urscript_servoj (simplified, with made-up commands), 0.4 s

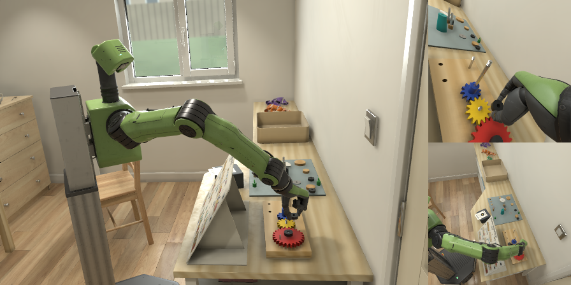R joints -50 120 79 16 114, 528 -507 92, 1 0 -100, 99 13 1, 12, tips 15 28 124, 15 66 125, 6 45 63, -10 43 56. Torso joints 620. Base. Camera -104 -1413 737, 35 88 -32, 92 -39 -6
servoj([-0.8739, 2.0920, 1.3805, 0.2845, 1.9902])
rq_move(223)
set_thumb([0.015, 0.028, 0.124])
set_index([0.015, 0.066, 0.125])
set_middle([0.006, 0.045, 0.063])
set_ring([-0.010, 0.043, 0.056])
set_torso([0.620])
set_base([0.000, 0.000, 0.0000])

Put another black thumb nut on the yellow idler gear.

servoj([-0.8727, 2.0969, 1.4426, 0.2240, 1.9960])
rq_move(255)
set_thumb([0.016, 0.041, 0.120])
set_index([0.017, 0.053, 0.121])
set_ring([-0.010, 0.042, 0.056])
